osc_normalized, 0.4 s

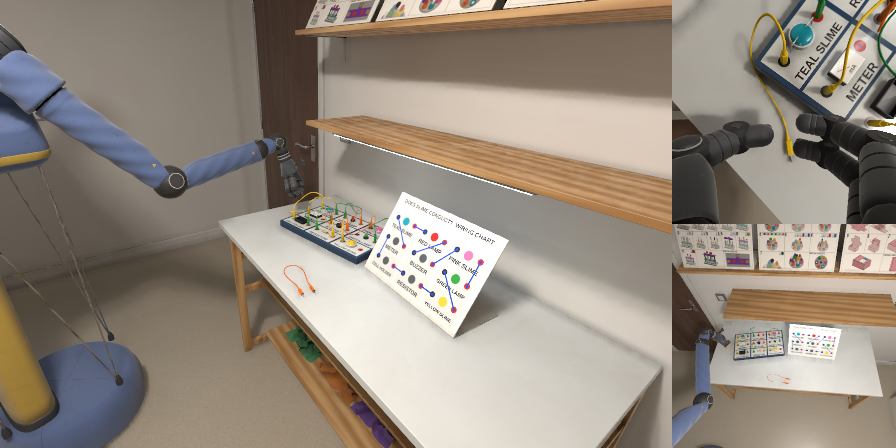R 966 -530 95, 17 -31 -93, -92 -40 -4, 21, tips 0 -22 158, 15 21 160, -15 21 160. Base. Camera -237 -1594 691, 74 52 -42, 58 -81 1

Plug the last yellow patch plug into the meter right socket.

[-0.111, 0.339, -0.009, 0.319, 0.262, 0.503, 0.72, 0.000, 0.000, 0.000, 0.000, 0.000, 0.000, 0.000, 0.000, 0.000, 0.001, 0.000, 0.001]
